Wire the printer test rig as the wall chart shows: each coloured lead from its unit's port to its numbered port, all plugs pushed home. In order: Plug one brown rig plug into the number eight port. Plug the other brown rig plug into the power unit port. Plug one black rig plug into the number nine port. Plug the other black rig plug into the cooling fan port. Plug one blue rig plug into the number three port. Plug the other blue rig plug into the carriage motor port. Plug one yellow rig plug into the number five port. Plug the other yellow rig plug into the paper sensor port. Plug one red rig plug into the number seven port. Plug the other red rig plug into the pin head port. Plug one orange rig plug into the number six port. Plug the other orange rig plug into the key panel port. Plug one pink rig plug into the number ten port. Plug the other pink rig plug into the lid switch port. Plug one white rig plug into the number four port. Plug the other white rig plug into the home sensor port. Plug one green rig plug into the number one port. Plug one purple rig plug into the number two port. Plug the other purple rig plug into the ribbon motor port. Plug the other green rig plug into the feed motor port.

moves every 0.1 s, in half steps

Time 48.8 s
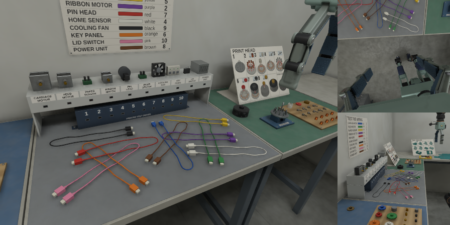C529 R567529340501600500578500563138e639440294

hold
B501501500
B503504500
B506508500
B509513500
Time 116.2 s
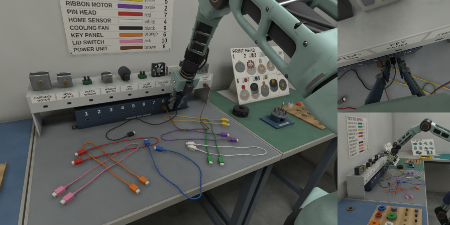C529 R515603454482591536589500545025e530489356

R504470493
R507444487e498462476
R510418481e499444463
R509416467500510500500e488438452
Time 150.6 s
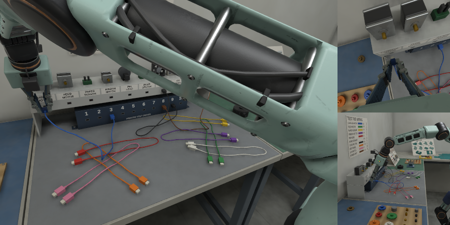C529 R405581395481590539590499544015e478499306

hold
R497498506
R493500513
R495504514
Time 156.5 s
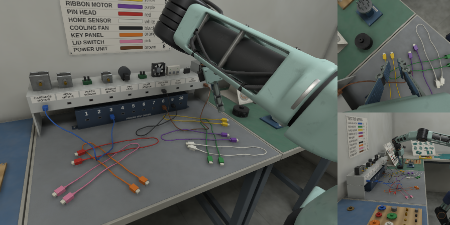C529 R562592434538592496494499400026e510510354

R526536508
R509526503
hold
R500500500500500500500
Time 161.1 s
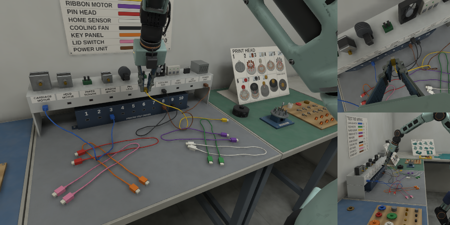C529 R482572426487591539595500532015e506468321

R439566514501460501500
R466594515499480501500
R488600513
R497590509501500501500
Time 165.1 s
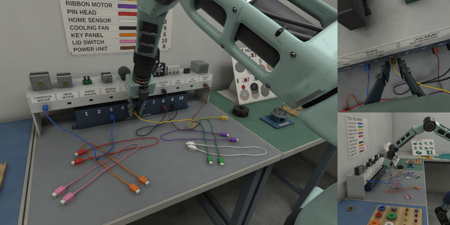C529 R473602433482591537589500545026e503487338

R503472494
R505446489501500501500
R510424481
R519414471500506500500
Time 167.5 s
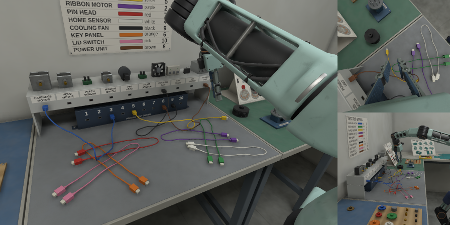C529 R559583441532595499501499400026e514504354

R557542530501530501500
R536540520501518501500
R519536512501508501500
R507524507
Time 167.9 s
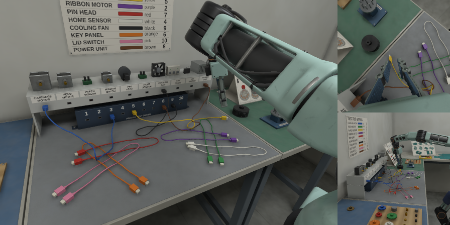C529 R566591445531595495489499401026e525512362

R501510501
hold
hold
R500498500
hold
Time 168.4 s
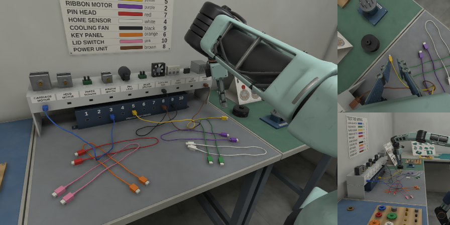C529 R566592445531595496490499401026e525513362

hold
hold
R504508504501500490500
R507516507502500480500
R504524507504500470500
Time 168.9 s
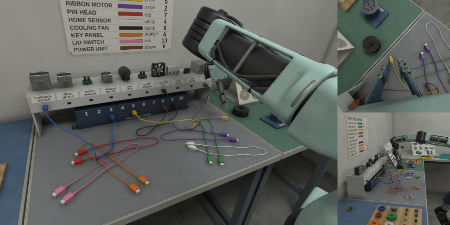C529 R567593445538592497490501401026e523516362

R504526507503500462500
R503532506503500456500
R504536507503500459500
R504544507502500472500
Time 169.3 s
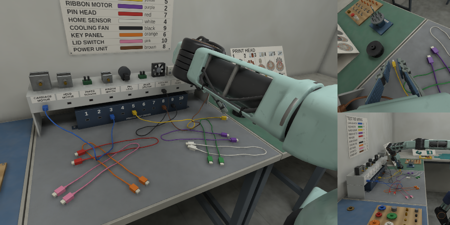C529 R568600447564577498491506401026e518531361

R509548505501500487500
R509540505
R504526504
R500514503
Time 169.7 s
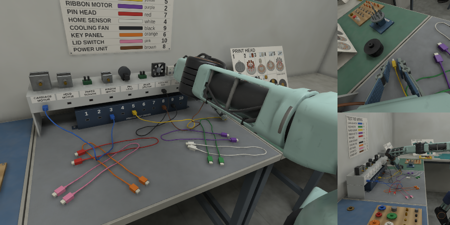C529 R570608448568573499491507401026e523539363

hold
R500500500
hold
hold
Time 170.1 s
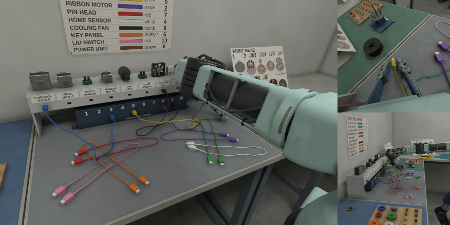C529 R569609448568573499491507401026e523539363

R500500500500500500474
hold
hold
hold
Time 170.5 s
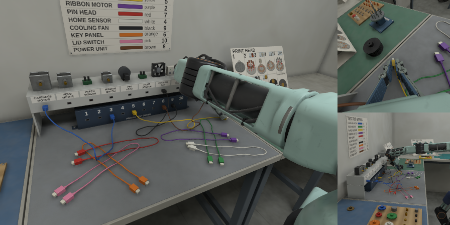C529 R569609448568573499491507401012e523539363

hold
hold
hold
hold
R500496500
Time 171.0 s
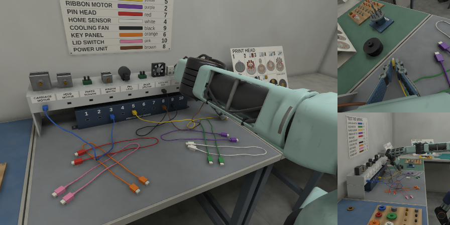C529 R569609448568573499491507401011e523539363

R499488499
R496484499
R496484499
R497488500
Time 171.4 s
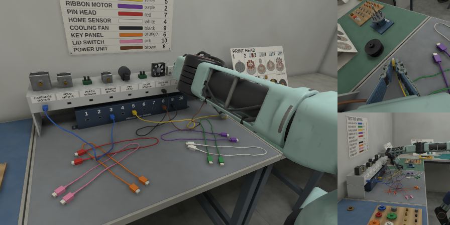C529 R569606448568573499491507401011e521537362

hold
hold
hold
R503484489e471494484
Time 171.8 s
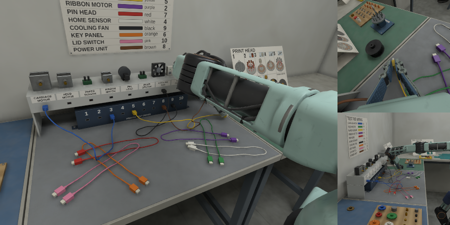C529 R569605447568573499491507401011e521537362

R501468473500498500500e441476471
R486452456501492499500e410458450
R475450443499486499500
R456448430499474499500
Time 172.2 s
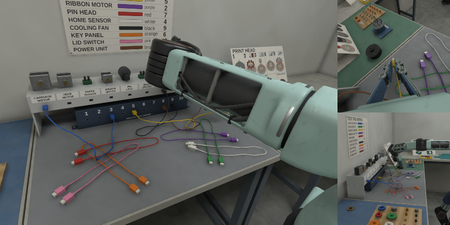C529 R565595437568573505500507400011e503528351

R440452426499460499500
R426458424497452497500
R424464427497452497500e424436369
R421470432497452497500e444438371
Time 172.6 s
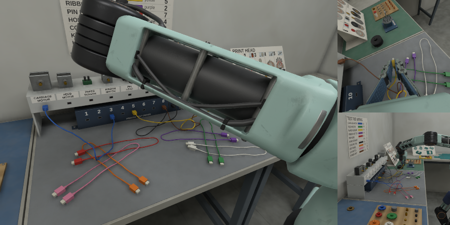C529 R550586421562573529535506407011e482513324

R418474435497452497500e465432380
R415478438496450499500e482428386
R415480441496448499500e498424393
R414482442499448499500e512422404
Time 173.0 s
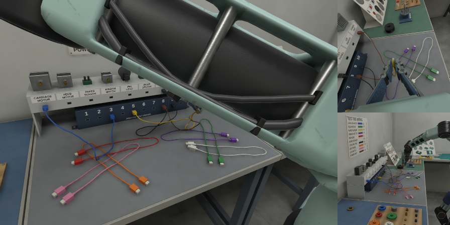C529 R531581408547573549569504428011e477497298

R411484445499450499500
R410486447497450497500
R408486451497448497500
R409488454499448499500
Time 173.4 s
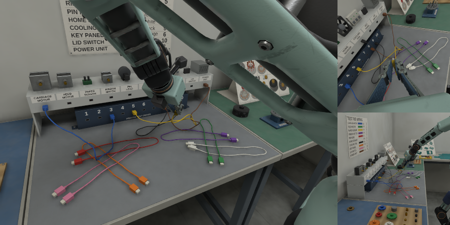C529 R510578397526573563592502460011e484480281

R409488457497446500500
R404490458497446500500
R404492464499446499500
R402494469499446499500
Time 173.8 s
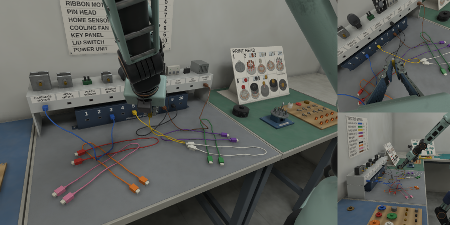C529 R489576388499573568600500501011e496465277

R402496475499448499500
R402498484500448500500
R401500491500450500500
R414500503499462501500
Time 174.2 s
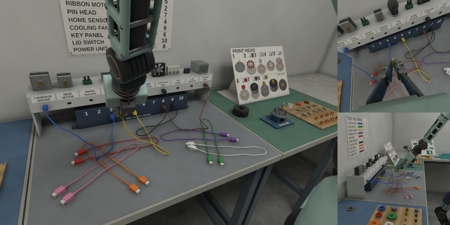C529 R467576385475574563593499538011e505457287

R427502516499476501500
R448506522499488501500
R469508523
R488504516
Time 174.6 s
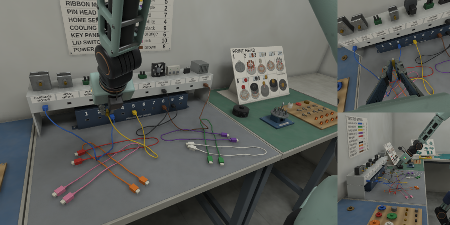C529 R457577390470574560589500545011e505458296

hold
R500500500
hold
hold
R497500500503502506500
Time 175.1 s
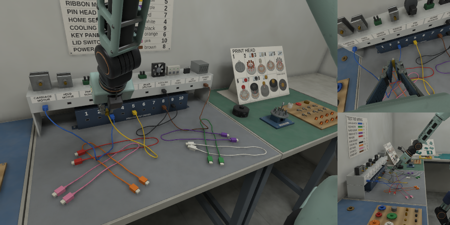C529 R457577390470574560589500545011e505459297

R494500503506504517500
R493502507505504530500
R493500510502504541500
R492498511497500547500
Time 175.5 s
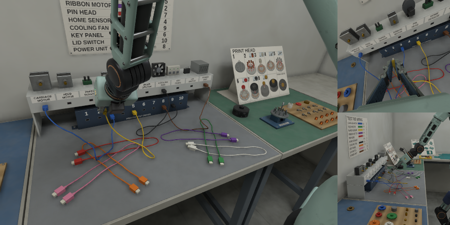C529 R456577391458564564589517542011e508459304

R492498511491496550500e539508587
R493500510485494550500
R493500507480494547500
R495502509477494544500
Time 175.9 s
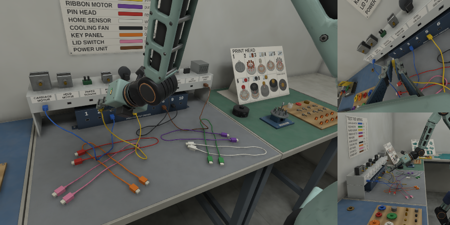C529 R454577393435550557575552540011e516461322

R495502509477492544500
R495502509475492543500
R496502510473492543500
R496504510471490542500
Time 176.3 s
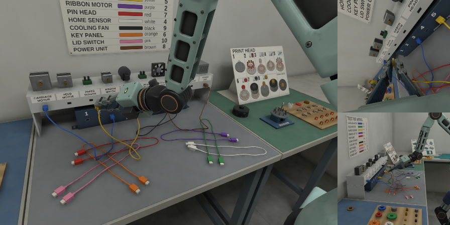C529 R452577395418535546552580531011e523469338

R496504510471490542500
R495504509473492540500e522560560
R493504507473492540500e518564556
R493504507471490539500
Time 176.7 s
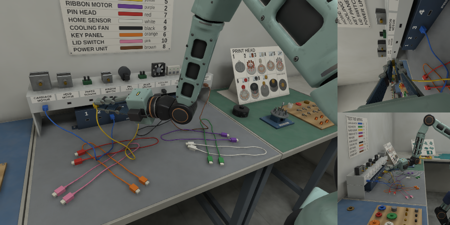C529 R451577397407516534522597514011e529482352

R495506509471490539500
R485516524481494529500
R475530546492498514500
R470532554
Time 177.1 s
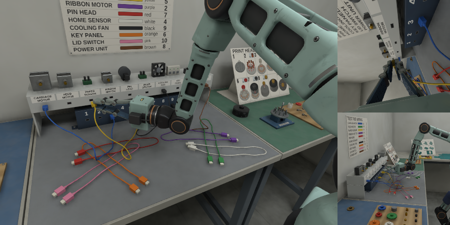C529 R447581403404500528500600500011e532498361

R471528556
R475520546
R482512536
R492502520
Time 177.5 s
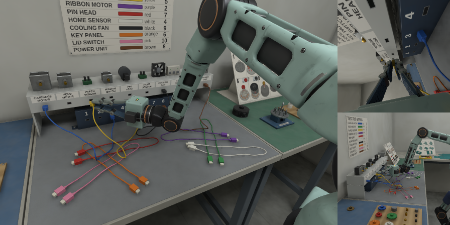C529 R442585413404500528500600500011e530506363

R497500506499500499500
hold
hold
hold
R500502506
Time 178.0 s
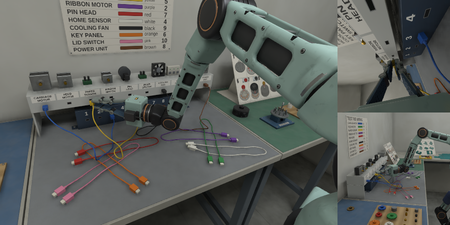C529 R442585413404501528500600499011e530505363

R499506510
R497504511
R495500509
R493500507
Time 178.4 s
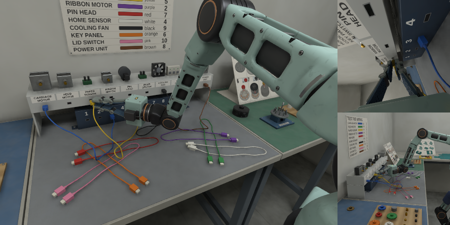C529 R441586416404501528500600499011e530507363

R493500507
R494502506500502500500
R496502507
hold
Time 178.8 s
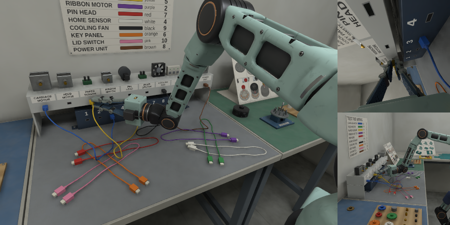C529 R441586416404500527500600500011e530508363

hold
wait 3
R493502513
R492502517
R488502521
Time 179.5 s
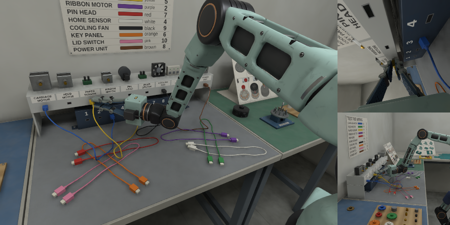C529 R441586416404500526500600499011e530508364

R485500524
R484500526
R486500523
hold
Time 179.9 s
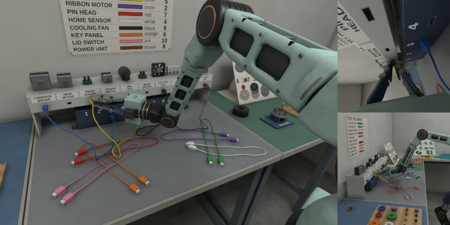C529 R440586418403500526500600499011e530509364

R490500516
R495500509
R499500501
R503500497
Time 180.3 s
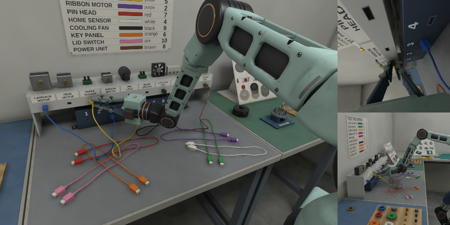C529 R440586418404500528500600499011e530508364

R504500496
hold
hold
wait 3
R504502496500498500514
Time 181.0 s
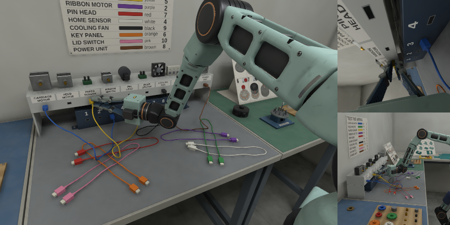C529 R440586418404500528500600499011e530508363

hold
hold
hold
R511498500
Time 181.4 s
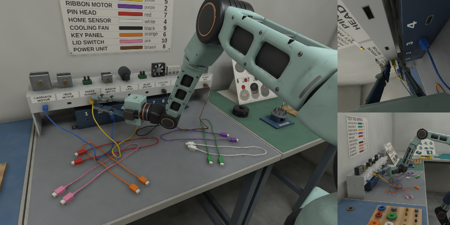C529 R441586417404500528500600499025e530508364

R527498498e506492500
R547496492
R565490479
R573478465
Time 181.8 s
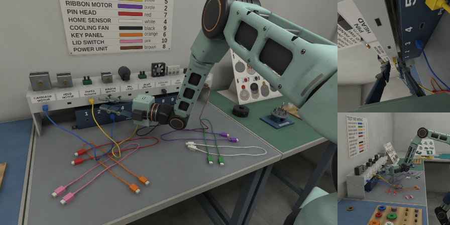C529 R450585415404501528500600499025e534504364

R565468449500500500500
R544464448504502493500
R525468463514506480500
R509474476519508468500
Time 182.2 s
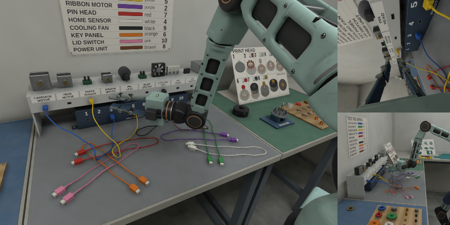C529 R461578405405506531508600503025e538490359

R504478482523510461500
R504482482523510459500
R504484482522510457500e469416420
R502482483520510456500
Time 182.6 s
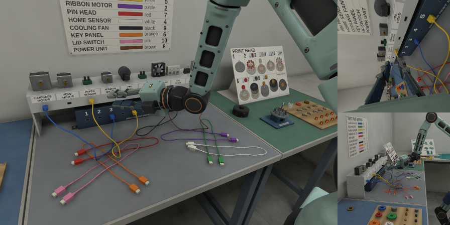C529 R462574401413528541538591518025e532471345

R501482482519508454500
R505484480516508454500
R504484479515506453500
R502482477512504453500
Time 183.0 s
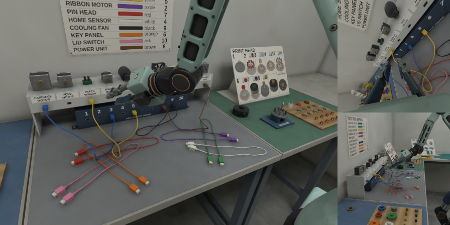C529 R463570396430551550568569526025e529457325

R505484477507504452500
R505486474503502450500
R505486474500500450500
R508488474496496452500
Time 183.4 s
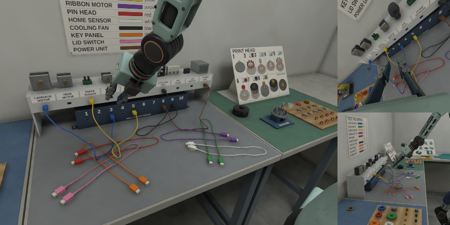C529 R464567391453571553588539527025e528449308

R507488473491492452500
R511488477485490455500
R514490477481486457500
R514492477477484464500
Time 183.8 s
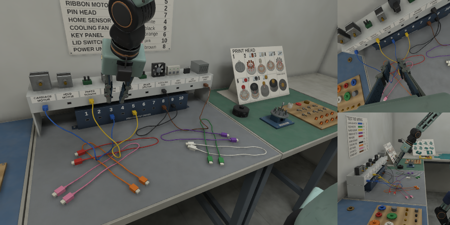C529 R466564386476588542594510533025e532448308

R509496476475482471500
R508498480478482476500
R508500486483486483500
R505500491489492492500
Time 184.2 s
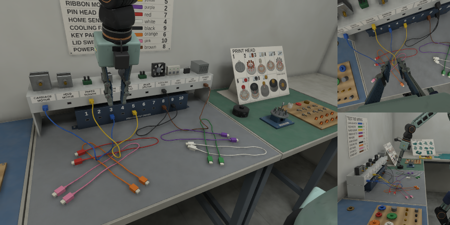C529 R468563381488596525590500544025e532450314

R503500497
hold
hold
hold
hold
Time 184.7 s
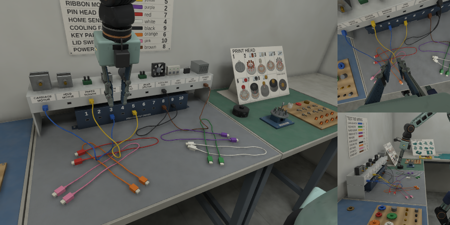C529 R468563381489597522589500545025e532450315

R494506500500494500500
R486514500500484500500
R479520502503468500500
R476524502504454501500
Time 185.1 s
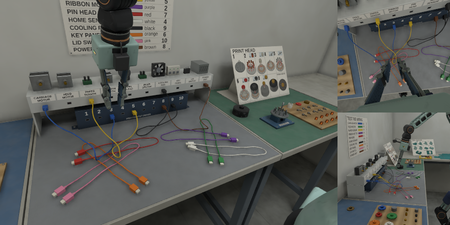C529 R465566381486597521583499556025e532451317

R473528499504446504500
R472532501503442506500
R469534503503438506500
R468534502503438506500
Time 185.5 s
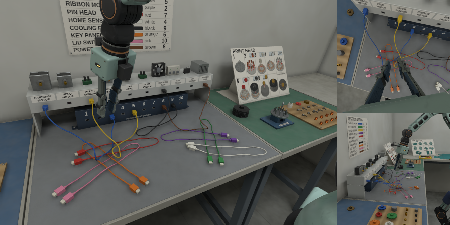C529 R459573381475596515551500586025e534456327

R468534502500438506500
R468536502500438506500
R466538504502438507500
R465538502500436506500
